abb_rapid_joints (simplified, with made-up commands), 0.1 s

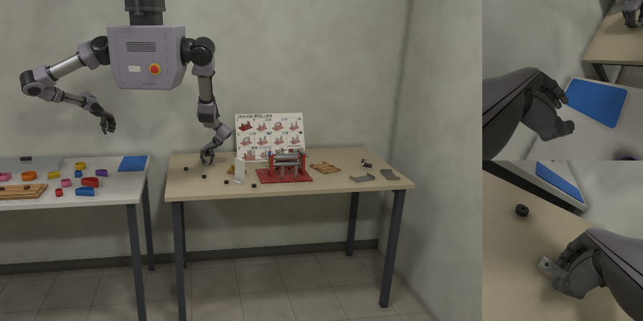R joints 22 -3 49 37 -65 -90, 477 -133 14, 0 1 -100, 24 97 1, 17, tips 15 30 124, 22 63 125, 5 63 125, -11 40 63, -27 38 57. L joints -46 62 126 25 -32 26, 318 385 231, 1 0 -100, -94 34 -1, 31, tips 15 -24 124, 23 -70 125, 5 -70 125, -13 -70 121, -33 -71 109. Torso joints 682. Base. Camera -1683 -619 822, 93 12 -34, 13 -99 0
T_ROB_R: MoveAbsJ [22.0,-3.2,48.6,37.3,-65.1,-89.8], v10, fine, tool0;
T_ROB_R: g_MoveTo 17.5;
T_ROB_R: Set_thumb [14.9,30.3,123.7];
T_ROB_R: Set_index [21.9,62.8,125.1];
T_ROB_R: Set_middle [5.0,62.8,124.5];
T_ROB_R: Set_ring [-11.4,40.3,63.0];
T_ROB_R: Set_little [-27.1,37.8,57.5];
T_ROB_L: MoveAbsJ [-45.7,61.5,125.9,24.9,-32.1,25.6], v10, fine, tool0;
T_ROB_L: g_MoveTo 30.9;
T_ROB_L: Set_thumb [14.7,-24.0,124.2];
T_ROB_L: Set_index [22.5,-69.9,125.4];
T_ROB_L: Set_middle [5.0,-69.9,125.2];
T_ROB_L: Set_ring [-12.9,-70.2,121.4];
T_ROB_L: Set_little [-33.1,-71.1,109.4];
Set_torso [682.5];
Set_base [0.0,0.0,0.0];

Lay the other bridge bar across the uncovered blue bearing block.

T_ROB_R: MoveAbsJ [21.6,-3.1,49.4,37.4,-65.5,-89.7], v40, fine, tool0;
T_ROB_R: g_MoveTo 2.2;
T_ROB_R: Set_thumb [16.8,44.8,120.0];
T_ROB_R: Set_index [20.9,54.6,123.1];
T_ROB_R: Set_middle [5.0,55.8,122.8];
T_ROB_R: Set_ring [-11.4,40.3,60.0];
T_ROB_R: Set_little [-27.1,37.8,56.2];
T_ROB_L: MoveAbsJ [-45.8,61.7,125.9,24.7,-32.0,25.9], v10, fine, tool0;
T_ROB_L: g_MoveTo 31.0;
T_ROB_L: Set_thumb [14.6,-24.1,124.2];
T_ROB_L: Set_index [22.2,-69.9,125.4];
T_ROB_L: Set_middle [5.0,-69.4,125.2];
T_ROB_L: Set_ring [-12.4,-70.3,121.4];
T_ROB_L: Set_little [-32.9,-71.3,109.4];
Set_base [-0.1,0.1,0.0];
